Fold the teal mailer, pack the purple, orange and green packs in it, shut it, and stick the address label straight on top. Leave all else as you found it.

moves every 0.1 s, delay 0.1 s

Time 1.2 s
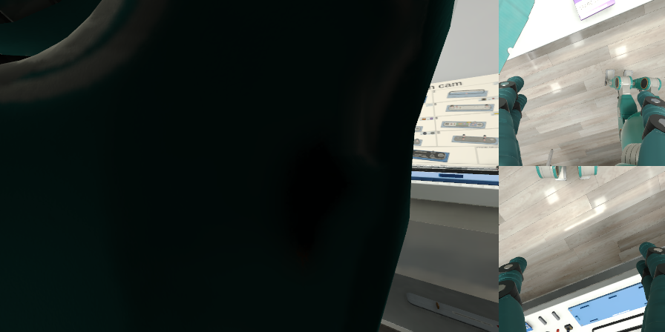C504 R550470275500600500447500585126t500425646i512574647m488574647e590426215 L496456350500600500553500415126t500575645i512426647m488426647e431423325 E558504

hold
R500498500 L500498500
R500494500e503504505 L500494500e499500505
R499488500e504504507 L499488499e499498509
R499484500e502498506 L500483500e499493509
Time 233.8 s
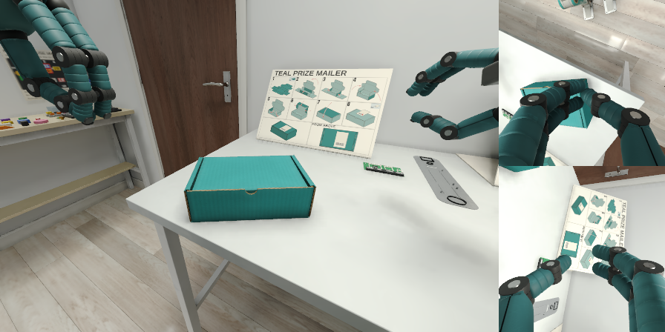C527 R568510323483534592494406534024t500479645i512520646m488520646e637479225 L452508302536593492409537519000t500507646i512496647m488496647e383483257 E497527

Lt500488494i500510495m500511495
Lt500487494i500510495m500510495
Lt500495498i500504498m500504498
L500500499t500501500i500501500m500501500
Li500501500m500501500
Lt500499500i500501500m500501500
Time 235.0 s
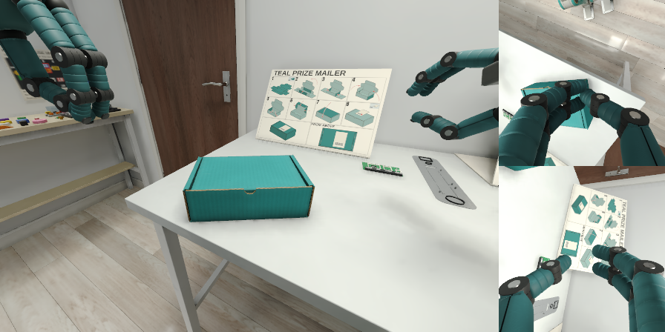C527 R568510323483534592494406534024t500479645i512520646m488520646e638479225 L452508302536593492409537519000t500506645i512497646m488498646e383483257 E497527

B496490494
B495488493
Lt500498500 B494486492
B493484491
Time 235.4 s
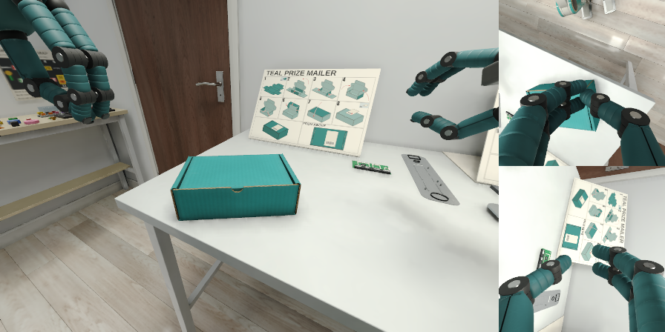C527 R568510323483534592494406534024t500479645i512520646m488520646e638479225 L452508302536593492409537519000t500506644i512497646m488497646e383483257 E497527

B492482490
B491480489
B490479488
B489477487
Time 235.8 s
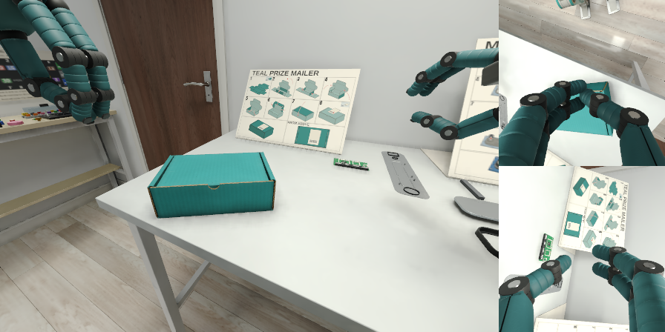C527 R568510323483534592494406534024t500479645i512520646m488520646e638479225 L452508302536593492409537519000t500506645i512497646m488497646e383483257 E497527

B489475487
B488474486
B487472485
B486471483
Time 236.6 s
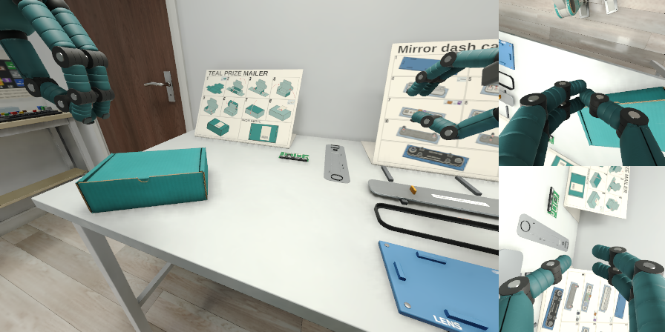C527 R568510323483534592494406534024t500479645i512520646m488520646e637479225 L452508302536593492409537519000t500506645i512497646m488497646e383483257 E497527

B483464481
B483463480
B483463479
B483462479
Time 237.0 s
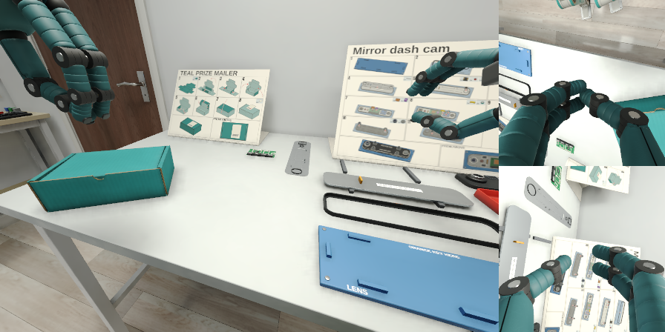C527 R568510323483534592494406534024t500479645i512520646m488520646e637479225 L452508302536593492409537519000t500506645i512497646m488497646e383483257 E497527

B482462478
B482461478
B482460478
B482460478
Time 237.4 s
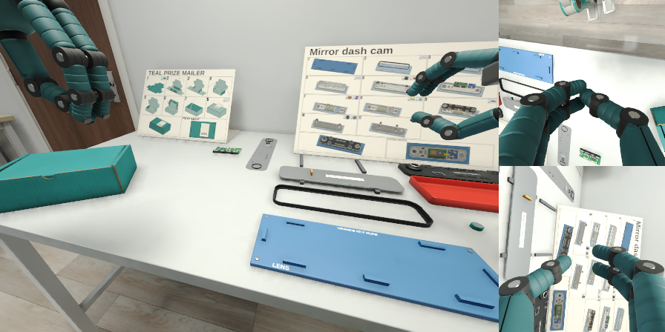C527 R568510323483534592494406534024t500479645i512520646m488520646e640479223 L452508302536593492409537519000t500506645i512497646m488497646e386483257 E497527

B481460478
B481460478
B481460478
B482460477
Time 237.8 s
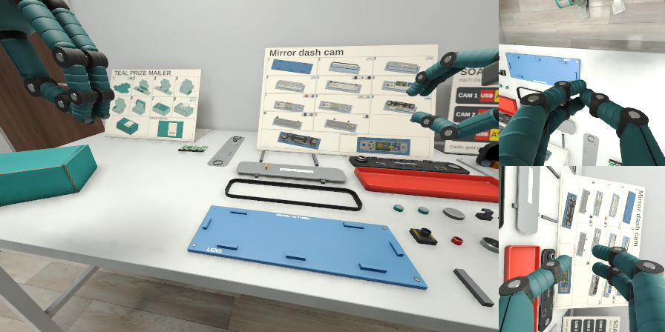C527 R568510323483534592494406534024t500479645i512520646m488520646e637479225 L452508302536593492409537519000t500506645i512497646m488497646e383483257 E497527

B482460477
B482460478
B482461479
B482461479
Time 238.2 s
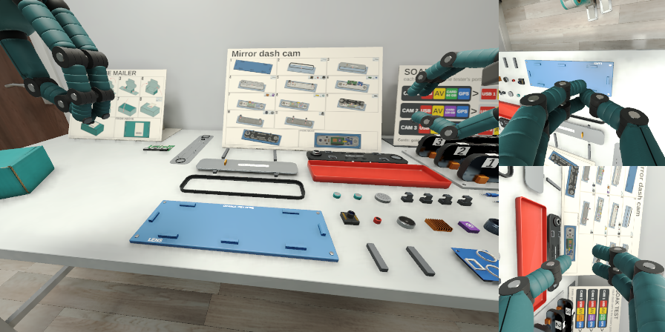C527 R568510323483534592494406534024t500479645i512520646m488520646e637479225 L452508302536593492409537519000t500506645i512497646m488497646e383483257 E497527

B482462479
B482463479
B483464479
B484465480
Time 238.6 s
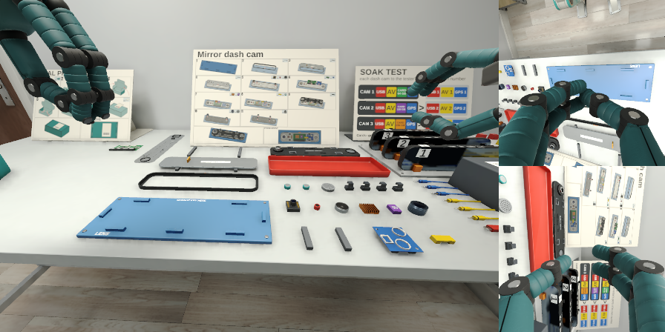C527 R568510323483534592494406534024t500479645i512520646m488520646e637479225 L452508302536593492409537519000t500506645i512497646m488497646e383483257 E497527

B484465481
B485466482
B485468482
B486469482
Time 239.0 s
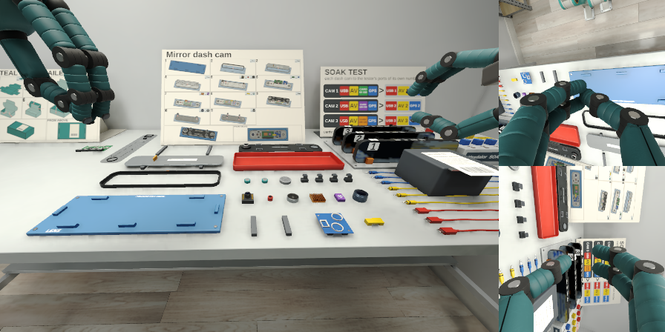C527 R568510323483534592494406534024t500479645i512520646m488520646e637479225 L452508302536593492409537519000t500506645i512497646m488497646e383483257 E497527

B486470483
B487472485
B488473486
B489475486
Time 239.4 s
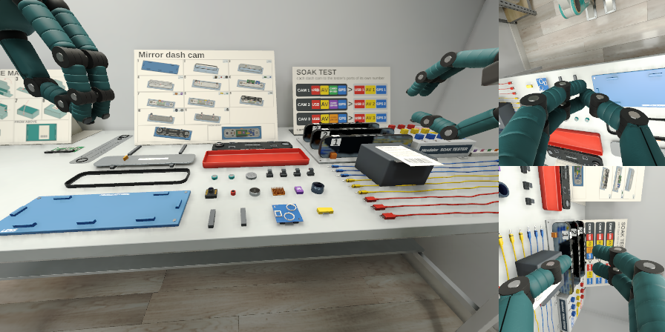C527 R568510323483534592494406534024t500479645i512520646m488520646e637479225 L452508302536593492409537519000t500506645i512497646m488497646e383483257 E497527

B489477486
B490478488
B491480489
B492482490
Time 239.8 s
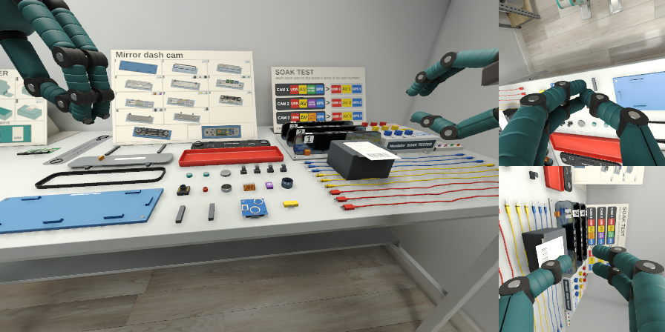C527 R568510323483534592494406534024t500479645i512520646m488520646e637479225 L452508302536593492409537519000t500506645i512497646m488497646e383483257 E497527

B493484491
B494486492
B494488493
B495489494
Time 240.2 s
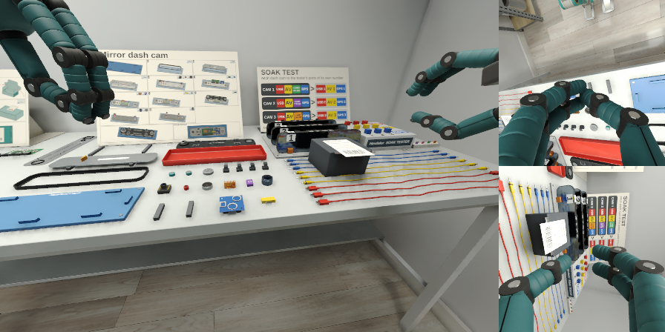C527 R568510323483534592494406534024t500479645i512520646m488520646e637479225 L452508302536593492409537519000t500506645i512497646m488497646e383483257 E497527

B496491496
B498494497
B499496498
hold
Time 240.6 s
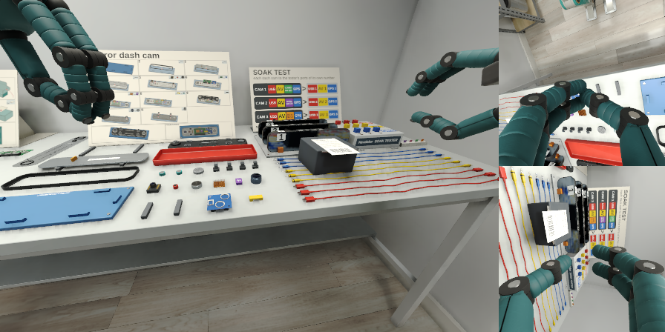C527 R568510323483534592494406534024t500479645i512520646m488520646e637479225 L452508302536593492409537519000t500506645i512497646m488497646e382483257 E497527

hold
hold
E490494
E470481
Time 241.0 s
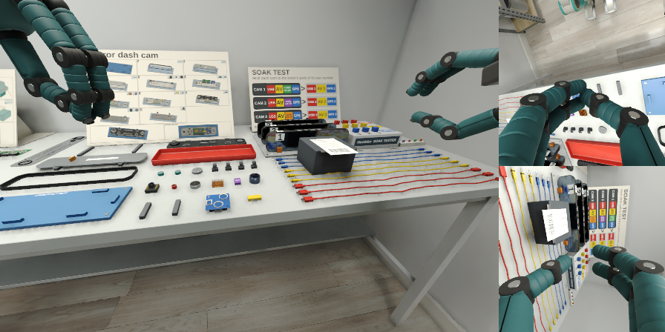C527 R568510323483534592494406534024t500479645i512520646m488520646e637479225 L452508302536593492409537519000t500506645i512497646m488497646e383483257 E497527

E449467
E443463
E458473
hold
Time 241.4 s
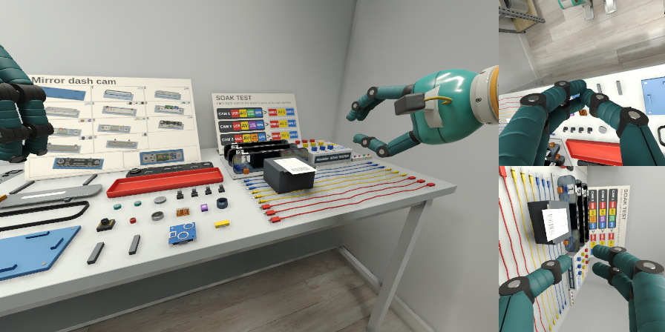C520 R548513334466534587488406532024t500479645i512520646m488520646e635483252 L438511291537593499407537501000t500506645i512497646m488497646e379486234 E486520

hold
hold
hold
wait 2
R498506501
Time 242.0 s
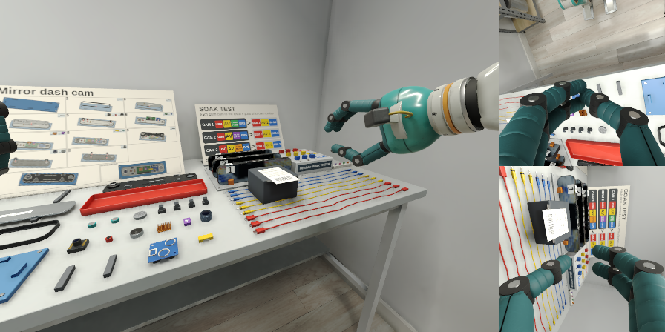C518 R542514336461534586486406531024t500479645i512520646m488520646e633483259 L435512288537593501407537496000t500506645i512497646m488497646e378487227 E483518

R496514503501500501500
R492525506503501501500
R488535507504502501500
R487539508504502502500
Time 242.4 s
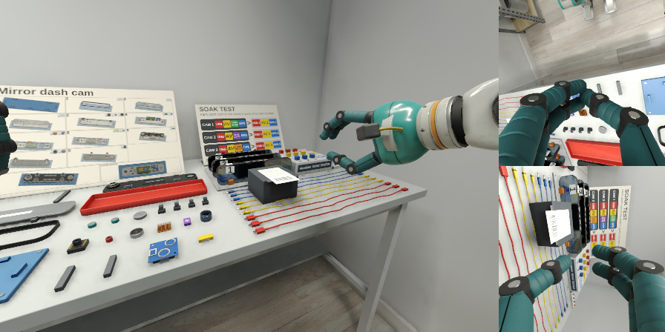C518 R540520338461532586487405530024t500479645i512520646m488520646e631492259 L435512288537593501407537496000t500506645i512497646m488497646e378487228 E483518

R488538507504501502500e483545496
R490529505503501501500e486531497
R494519503
R497508502501500500500
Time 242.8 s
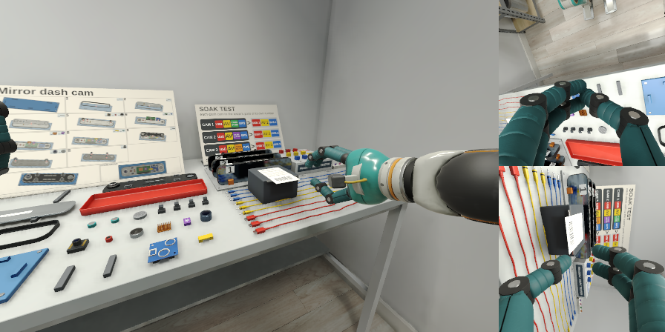C518 R535535341463527589490404525024t500479645i512520646m488520646e624511258 L435512288537593501407537496000t500506645i512497646m488497646e378487227 E483518

hold
R500500500
hold
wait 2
R498505505
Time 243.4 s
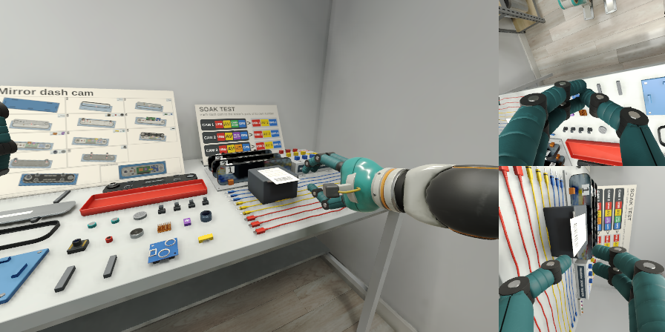C518 R535538341463526589490403524024t500479645i512520646m488520646e623514258 L435512288537593501407537496000t500506645i512497646m488497646e378487227 E483518

R495511512501501501500
R491518520503501501500
R488522525504500501500
R488518524
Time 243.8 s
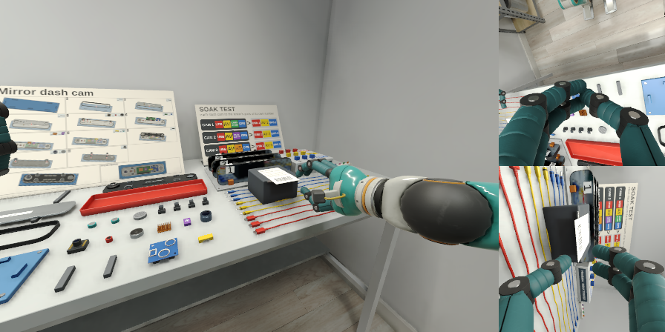C518 R532543348463523590491403521024t500479645i512520646m488520646e619519259 L435512288537593501407537496000t500506645i512497646m488497646e378487227 E483518

R490511520501500501500e484509510
R492505518
R493502517
R494500515
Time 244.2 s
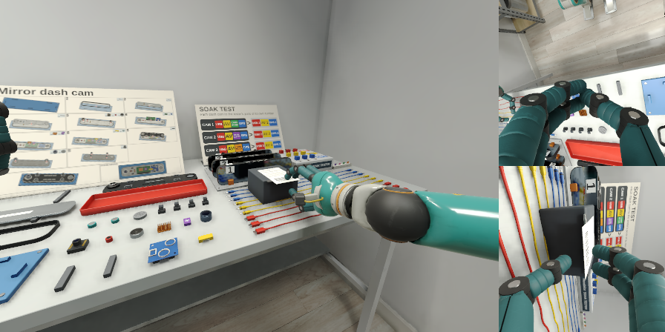C518 R528547357463521590492402519024t500479645i512520646m488520646e611525262 L435512288537593501407537496000t500506645i512497646m488497646e378487227 E483518

R494501512
R496501507
hold
R500500500
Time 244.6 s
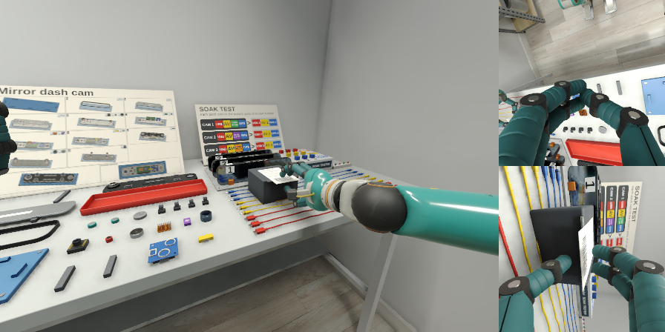C518 R526548361463521590492402519024t500479645i512520646m488520646e608525266 L435512288537593501407537496000t500506645i512497646m488497646e378487227 E483518

hold
hold
hold
R501500500
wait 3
Rt500505500i500496500m500496500
hold
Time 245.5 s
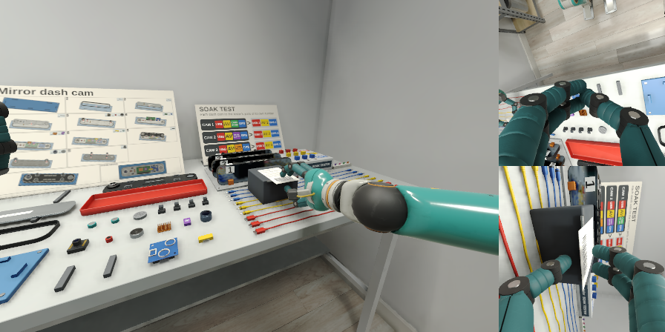C518 R526548361463521590492402519024t500479645i512520646m488520646e608525266 L435512288537593501407537496000t500506645i512497646m488497646e378487227 E483518

Rt500505500i500495500m500496500
Rt500505500i500495500m500495500
Rt500505500i500495500
Rt500505500i500495500m500495500
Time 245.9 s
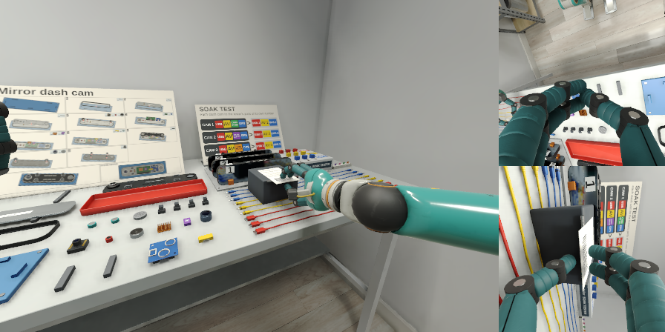C518 R526548361463521590492402519013t500485645i512515646m488515646e608525266 L435512288537593501407537496000t500506645i512497646m488497646e378487227 E483518

Rt500505500i500495500m500495500
Rt500505500i500495500m500495500
Rt500505500i500495500m500495500
Ri500495500m500495500
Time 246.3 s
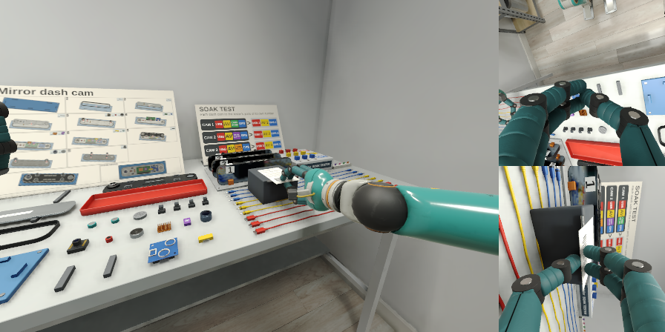C518 R526548361463521590492402519001t500491646i512509647m488510647e608525266 L435512288537593501407537496000t500506645i512497646m488497646e378487227 E483518

Rt500502499i500498499m500498499
Rt500507496i500495497m500495497
Rt500512494i500492496m500492496
Rt500513494i500491496m500491496
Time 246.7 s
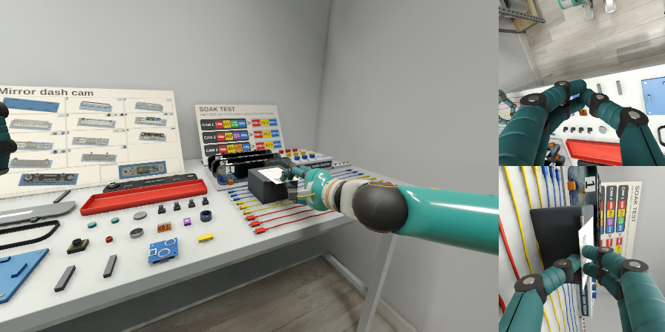C518 R526548361463521590492402519000t500492646i512508647m488508647e608525266 L435512288537593501407537496000t500506645i512497646m488497646e378487227 E483518

Ri500490496
Rm500490496
R500499500
R500495499
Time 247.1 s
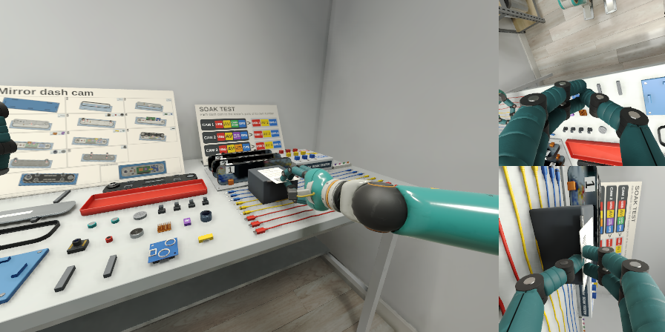C518 R526548361463521590492402519000t500494645i512508646m488508646e608525266 L435512288537593501407537496000t500506645i512497646m488497646e378487227 E483518

R501491498
R502488497m500491496
R503483494
R503477492
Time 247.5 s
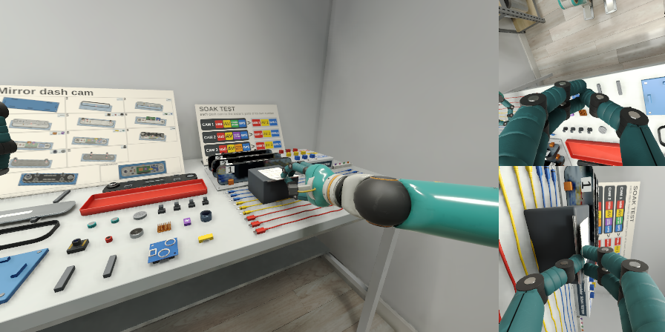C518 R527544360463521590492402520000t500495645i512507646m488507646e610522266 L435512288537593501407537496000t500506645i512497646m488497646e378487227 E483518

R503474491e512482504
R502472489e512480505
R498473485500499500500
R491476478500497500500
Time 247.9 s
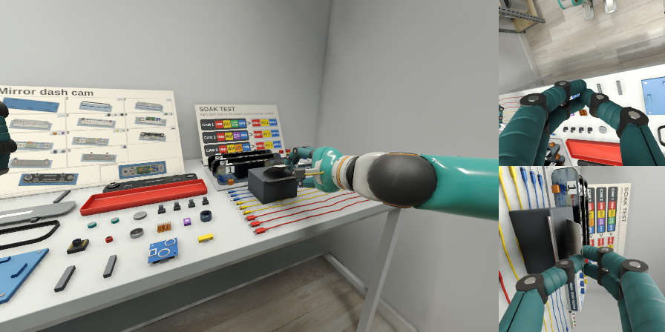C518 R528534357463521590492402519000t500495645i512507646m488507646e614516268 L435512288537593501407537496000t500506645i512497646m488497646e378487227 E483518

R484478472499495500500
R478480466499494499500
R475482464499493499500
R475484464499493499500e495496508
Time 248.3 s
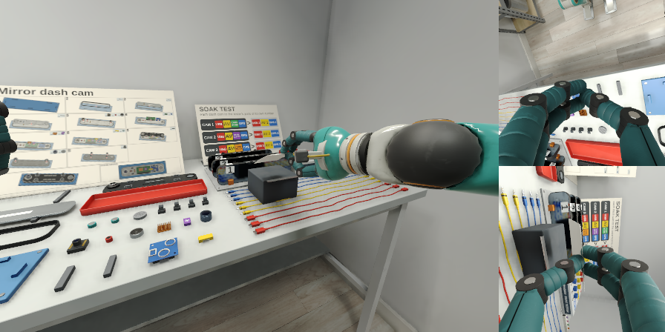C518 R521524345457522588490403520000t500495645i512507646m488507646e616512269 L435512288537593501407537496000t500506645i512497646m488497646e378487227 E483518

R479487470499495500500e494497509
R486491480499497500500e495499506
R492494489499498500500
hold
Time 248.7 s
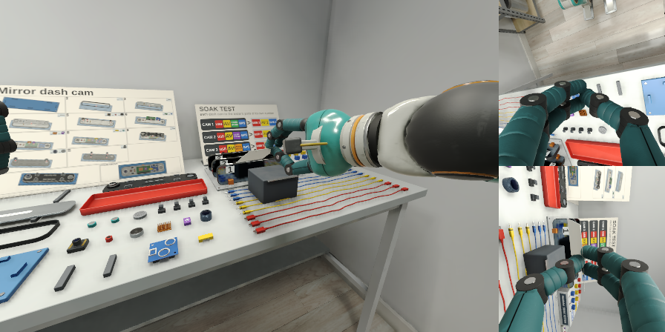C518 R512518332451524584488403521000t500495645i512507646m488507646e614511272 L435512288537593501407537496000t500506645i512497646m488497646e378487228 E483518

R499501500500499500500
hold
R500500500
hold
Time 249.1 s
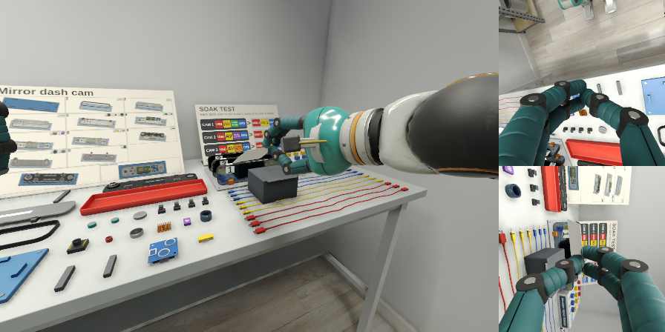C518 R511518331450524583487403521000t500495645i512507646m488507646e614511272 L435512288537593501407537496000t500506645i512497646m488497646e378487227 E483518

B501502501
B501504502
B502506503
B503508503
B504510504
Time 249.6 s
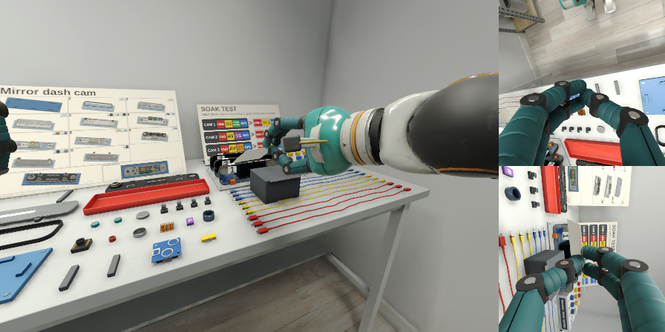C518 R511518331450524583487403521000t500495645i512507646m488507646e614511272 L435512288537593501407537496000t500506645i512497646m488497646e378487227 E483518

B505512506
B505514507
B506516507
B507518508
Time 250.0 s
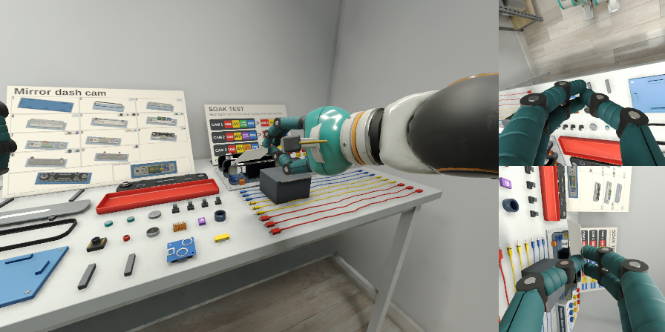C518 R511518331450524583487403521000t500495645i512507646m488507646e614511272 L435512288537593501407537496000t500506645i512497646m488497646e378487227 E483518

B507520509
B508522510
B509523510
B509525511
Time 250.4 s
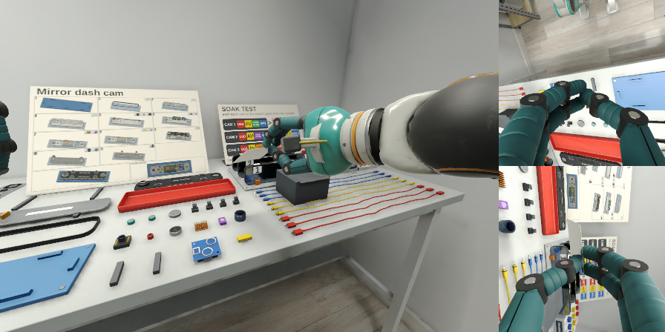C518 R511518331450524583487403521000t500495645i512507646m488507646e614511272 L435512288537593501407537496000t500506645i512497646m488497646e378487227 E483518

B509526512
B510528513
B511530514
B511531514
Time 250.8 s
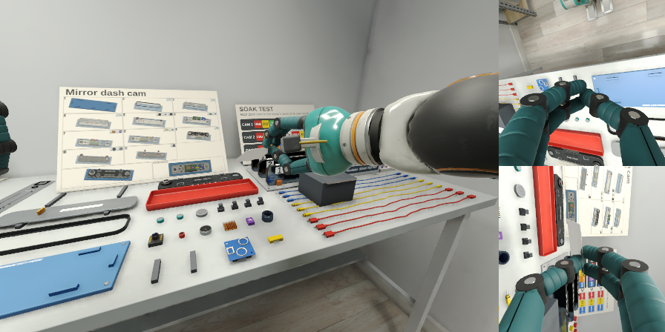C518 R511518331450524583488403521000t500495645i512507646m488507646e614511272 L435512288537593501407537496000t500506645i512497646m488497646e378487228 E483518

B512532515
B512533515
B513535516
B513536516
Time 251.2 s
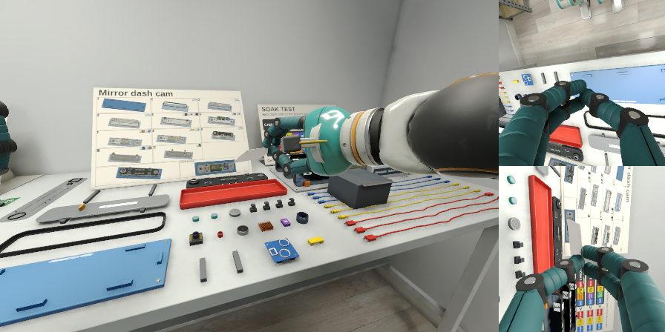C518 R511518331450524583487403521000t500495645i512507646m488507646e614511272 L435512288537593501407537496000t500506645i512497646m488497646e378487227 E483518

B513537517
B513537517
B514538517
B514539518
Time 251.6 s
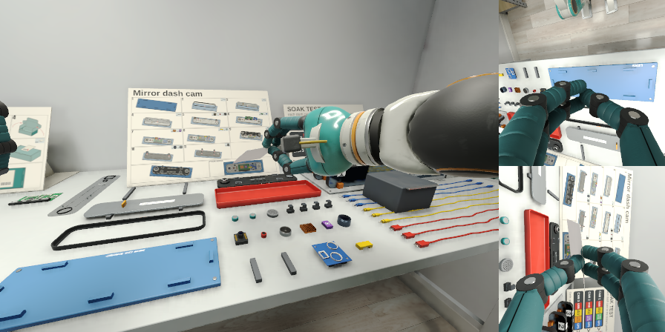C518 R511518331450524583487403521000t500495645i512507646m488507646e614511272 L435512288537593501407537496000t500506645i512497646m488497646e378487227 E483518

B514540518
B515540518
B515541518
B515541519
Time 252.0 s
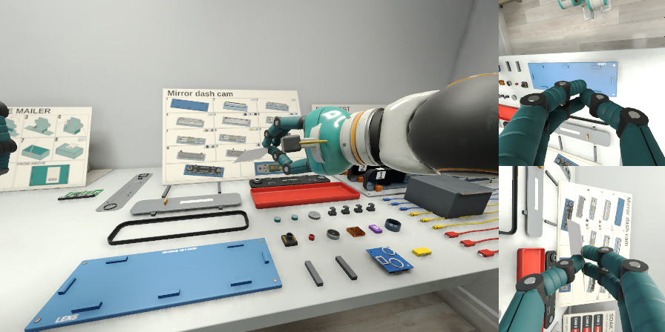C518 R511518331450524583487403521000t500495645i512507646m488507646e611511273 L435512288537593501407537496000t500506645i512497646m488497646e376487227 E483518

B514541519
B514541519
B515541518
B515540518
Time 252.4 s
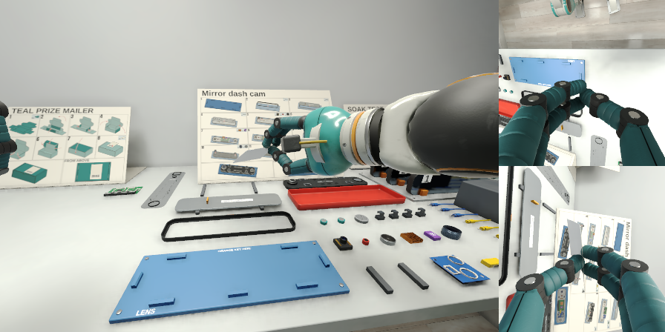C518 R511518331450524583487403521000t500495645i512507646m488507646e614511272 L435512288537593501407537496000t500506645i512497646m488497646e378487227 E483518

B515540519
B514540519
B514540518
B514539517
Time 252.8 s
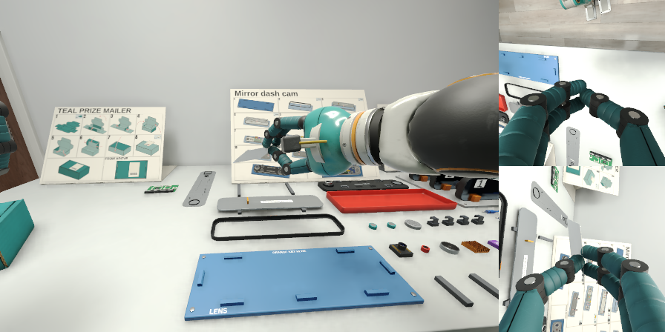C518 R511518331450524583487403521000t500495645i512507646m488507646e614511272 L435512288537593501407537496000t500506645i512497646m488497646e378487227 E483518

B514538517
B513537517
Rt500509495i500490495 B513537517
B513536516
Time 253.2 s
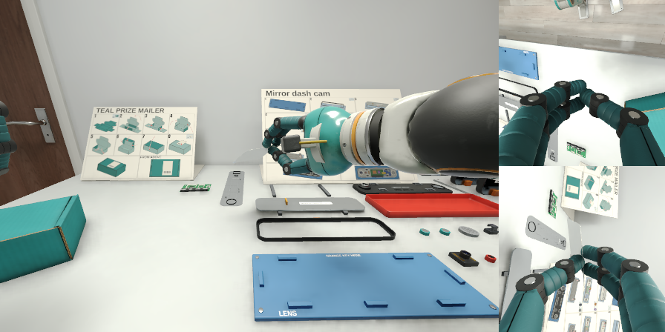C518 R511518331450524583487403521000t500495645i512507646m488507646e614511272 L435512288537593501407537496000t500506645i512497646m488497646e378487227 E483518

B513535516
B512533515
B512532515
B511531514
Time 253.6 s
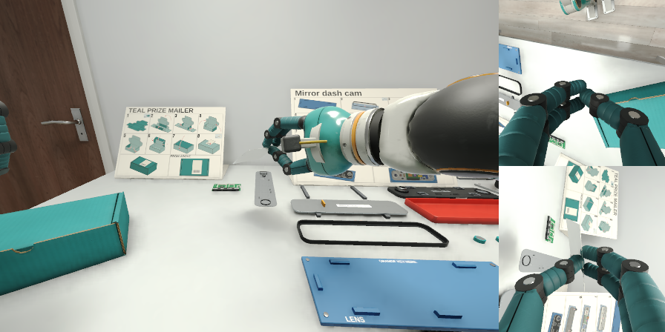C518 R511518331450524583487403521000t500494645i512507646m488507646e614511272 L435512288537593501407537496000t500506645i512497646m488497646e378487227 E483518

B511530513
B510528513
B509526512
B509524511
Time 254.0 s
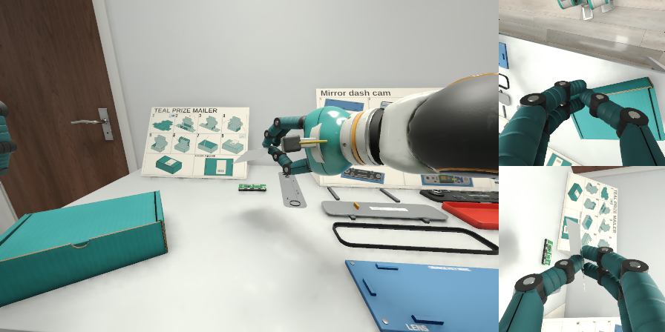C518 R511518331450524583487403521000t500494645i512507646m488507646e614511272 L435512288537593501407537496000t500506645i512497646m488497646e378487227 E483518

B509523510
B508521510
B507520509
B506518508
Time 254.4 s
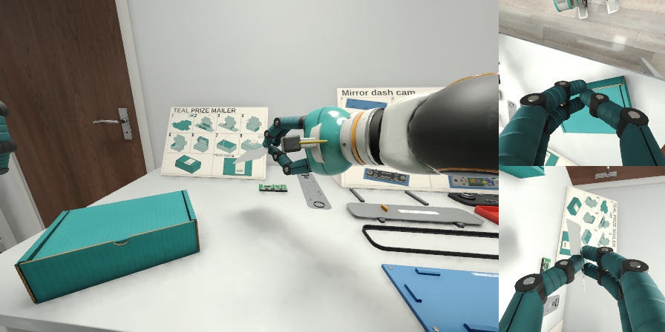C518 R511518331450524583487403521000t500494645i512507646m488507646e613511272 L435512288537593501407537496000t500506645i512497646m488497646e377487227 E483518

B506516507
B505514507
B505512506
B504509504
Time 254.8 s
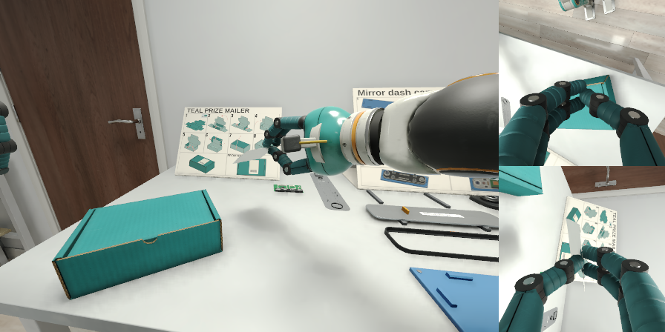C518 R511518331450524583487403521000t500494645i512507646m488507646e614511272 L435512288537593501407537496000t500506645i512497646m488497646e378487227 E483518

B503507503
B502506503
B501504502
hold
